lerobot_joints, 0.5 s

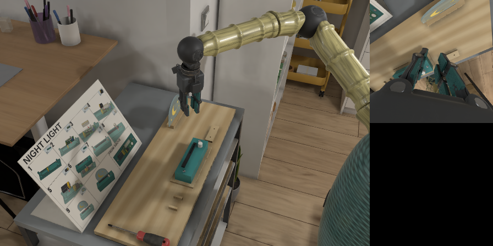R joints 116 32 77 98 -68 -89 -85, 733 -55 174, 0 1 -100, -53 -85 0, 27. Torso joints 516. Camera 174 845 1026, 41 -63 -66, -84 -54 0
{"j1.pos": 116.2, "j2.pos": 32.2, "j3.pos": 77.5, "j4.pos": 97.8, "j5.pos": -67.7, "j6.pos": -88.9, "j7.pos": -85.1, "grip.pos": 24, "t1.pos": 515.8}

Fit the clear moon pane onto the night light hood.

{"j1.pos": 116.6, "j2.pos": 30.4, "j3.pos": 71.8, "j4.pos": 85.3, "j5.pos": -67.4, "j6.pos": -87.7, "j7.pos": -56.2, "grip.pos": 24, "t1.pos": 517.7}
